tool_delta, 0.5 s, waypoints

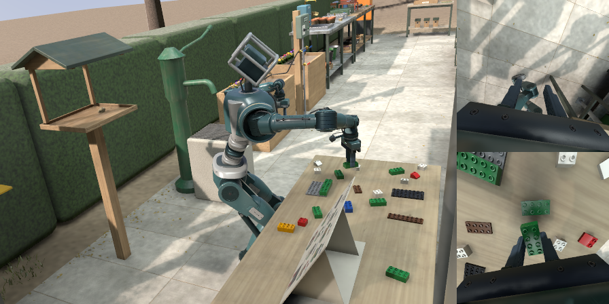R 500 845 1792, 1 100 0, -17 0 98, 31. L 238 784 2387, -1 100 0, 92 1 -38, 45. Base. Camera 917, -4 38 93, 99 10 0

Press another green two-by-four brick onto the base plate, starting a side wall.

R629611502500501531470 L500500500
